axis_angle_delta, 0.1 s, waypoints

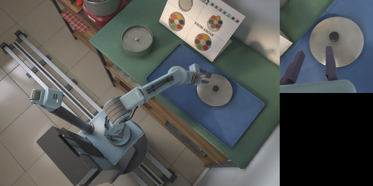R 554 -222 107, 61 -56 -57, -67 -74 1, 48. Base. Camera 54 -316 1166, 20 27 -94, 69 -73 -6

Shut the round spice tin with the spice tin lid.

position: 0.3 -5.1 -1.9; rotation: -0.03 -0.01 -1.00 5.6
base: 0.0 0.0 0.0
